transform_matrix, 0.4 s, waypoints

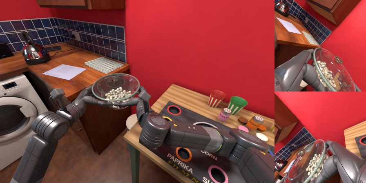R 502 48 1069, 57 79 -23, 81 -58 1, 96, tips 15 -20 118, 19 122 113, 3 119 117, -12 114 117, -28 111 97. L 506 141 1069, 49 -84 -23, -87 -50 -1, 96, tips 14 18 119, 19 -122 114, 2 -118 119, -13 -113 118, -28 -110 98. Base. Head 0 34. Camera 105 2 1389, 80 0 -60, 0 -100 0
right matrix: 0.129 0.813 0.567 0.502 0.196 -0.582 0.789 0.048 0.972 0.010 -0.235 1.069; gripper: 0.096; thumb: 0.015 -0.020 0.118; index: 0.019 0.122 0.113; middle: 0.003 0.119 0.117; ring: -0.012 0.114 0.117; little: -0.028 0.111 0.097
left matrix: 0.106 -0.865 0.490 0.506 -0.206 -0.502 -0.840 0.141 0.973 -0.012 -0.232 1.069; gripper: 0.096; thumb: 0.014 0.018 0.119; index: 0.019 -0.122 0.114; middle: 0.002 -0.118 0.119; ring: -0.013 -0.113 0.118; little: -0.028 -0.110 0.098
base: 0.000 0.000 0.000
head: 0.000 0.600

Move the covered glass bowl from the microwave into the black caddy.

right matrix: 0.117 0.816 0.566 0.501 0.196 -0.577 0.793 0.049 0.974 0.018 -0.228 1.071; thumb: 0.016 -0.017 0.119; index: 0.022 0.117 0.116; middle: 0.004 0.117 0.118; little: -0.028 0.112 0.098
left matrix: 0.095 -0.866 0.490 0.505 -0.208 -0.499 -0.841 0.138 0.973 -0.022 -0.228 1.072; thumb: 0.016 0.015 0.120; index: 0.021 -0.117 0.117; middle: 0.004 -0.116 0.120; ring: -0.013 -0.114 0.118
base: -0.010 0.001 -0.234
head: -0.002 0.599
